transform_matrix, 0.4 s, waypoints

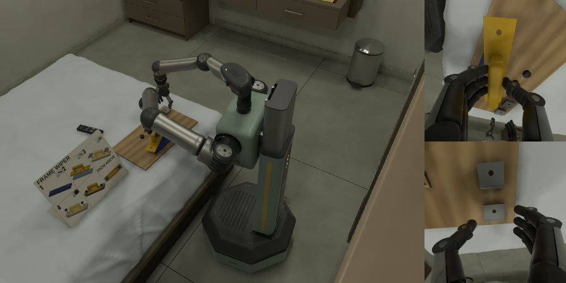R 690 -320 79, 1 -1 -100, 98 -22 1, 68, tips 0 -44 145, 23 42 147, 0 42 147, -23 42 147. L 594 -32 132, 2 -13 -99, 99 15 0, 20, tips 0 19 144, 23 -19 146, 0 -18 147, -23 -19 147. Base. Camera -367 1257 1648, 30 -63 -72, -92 -39 -3
right matrix: 0.222 0.975 0.012 0.690 0.975 -0.222 -0.014 -0.320 -0.011 0.014 -1.000 0.079; gripper: 0.068; thumb: 0.000 -0.044 0.145; index: 0.023 0.042 0.147; middle: 0.000 0.042 0.147; ring: -0.023 0.042 0.147
left matrix: -0.152 0.988 0.018 0.594 0.980 0.153 -0.127 -0.032 -0.128 -0.002 -0.992 0.132; gripper: 0.020; thumb: 0.000 0.019 0.144; index: 0.023 -0.019 0.146; middle: 0.000 -0.018 0.147; ring: -0.023 -0.019 0.147
base: 0.000 0.000 0.000

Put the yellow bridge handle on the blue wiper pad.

right matrix: 0.222 0.975 0.012 0.690 0.975 -0.222 -0.014 -0.320 -0.011 0.015 -1.000 0.078
left matrix: 0.221 0.975 -0.036 0.572 0.965 -0.224 -0.138 -0.070 -0.142 -0.004 -0.990 0.129; gripper: 0.005; thumb: 0.000 -0.004 0.133; index: 0.023 -0.006 0.142; middle: 0.000 -0.004 0.142; ring: -0.023 -0.004 0.142
